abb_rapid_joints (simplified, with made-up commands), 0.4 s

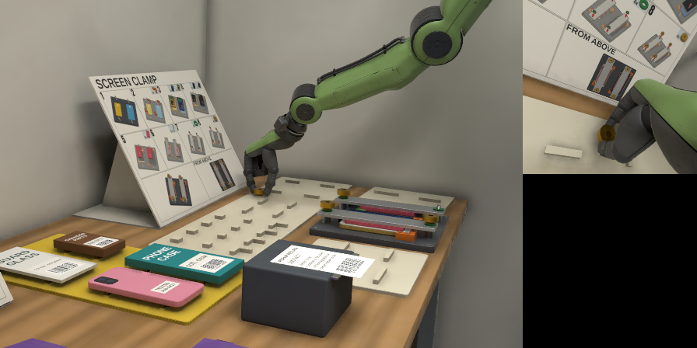R joints 20 23 41 -32 38, 520 -451 22, 0 0 -100, 76 -65 0, 10, tips 15 29 124, 16 65 125, 6 43 67, -10 41 58. Torso joints 903. Base. Camera 524 958 345, 0 -98 -20, -100 0 4
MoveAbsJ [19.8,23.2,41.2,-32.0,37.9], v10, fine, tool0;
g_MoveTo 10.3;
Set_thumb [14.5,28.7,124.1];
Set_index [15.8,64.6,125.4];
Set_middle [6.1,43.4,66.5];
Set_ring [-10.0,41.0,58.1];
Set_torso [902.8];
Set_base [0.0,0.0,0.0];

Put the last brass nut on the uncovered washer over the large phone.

MoveAbsJ [12.9,25.5,59.7,-43.9,40.8], v200, fine, tool0;
g_MoveTo 0.0;
Set_thumb [16.0,42.4,120.6];
Set_index [17.5,51.2,121.5];
Set_middle [6.1,43.9,63.8];
Set_ring [-10.0,42.4,56.3];
